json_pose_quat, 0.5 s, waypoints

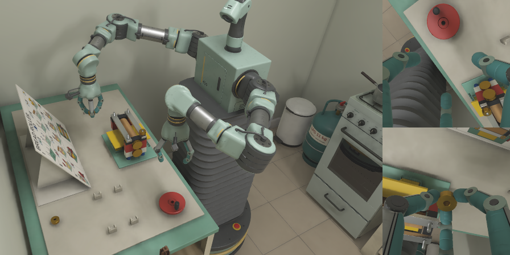R 561 -188 996, 0 0 -100, -24 -97 0, 22, tips 0 -18 146, 17 10 146, -16 9 146. L 401 231 1054, 0 0 -100, 100 -1 0, 78, tips 0 47 146, 40 -24 147, -41 -23 147. Base. Camera 828 930 1847, -44 -64 -63, -86 50 9
{"right": {"position": [0.561, -0.188, 0.996], "rotation": [0.001, -0.993, 0.120, -0.001], "gripper": 0.022, "thumb": [0.000, -0.018, 0.146], "index": [0.017, 0.010, 0.146], "middle": [-0.016, 0.009, 0.146]}, "left": {"position": [0.401, 0.231, 1.054], "rotation": [0.001, -0.710, -0.704, 0.000], "gripper": 0.078, "thumb": [0.000, 0.047, 0.146], "index": [0.040, -0.024, 0.147], "middle": [-0.041, -0.023, 0.147]}, "base": [0.000, 0.000, 0.000]}

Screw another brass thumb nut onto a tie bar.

{"right": {"position": [0.514, -0.182, 1.021], "rotation": [0.004, -0.964, -0.265, 0.000], "gripper": 0.007, "thumb": [0.000, -0.008, 0.142], "index": [0.004, 0.002, 0.139], "middle": [-0.002, 0.001, 0.139]}, "left": {"index": [0.041, -0.024, 0.147], "middle": [-0.041, -0.024, 0.147]}}
